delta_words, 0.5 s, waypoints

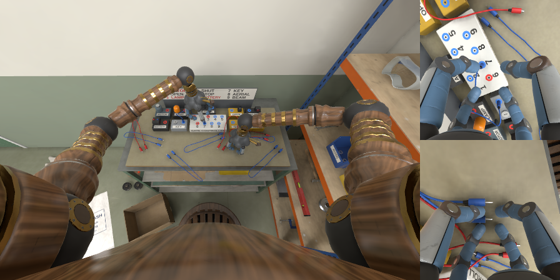R 176 881 448, 0 100 0, -97 0 -26, 33, tips 0 -26 179, 26 0 179, 0 27 178, -27 0 179. L -55 729 593, 20 98 -1, 30 -8 -95, 59, tips 0 39 179, 39 0 179, 0 -39 179, -39 0 179. Base. Head 0 60. Camera 919, 0 87 50, 100 0 0

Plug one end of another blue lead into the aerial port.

R left 1 down 2 near 1 tipaway 0 open 1t500499501i501500500m500500501r500500500 L left 64 up 19 near 38 tipnear 1 cw 35 tipright 27 open 1t500500500i500500500m500499500r499500500 B500500500 E501500
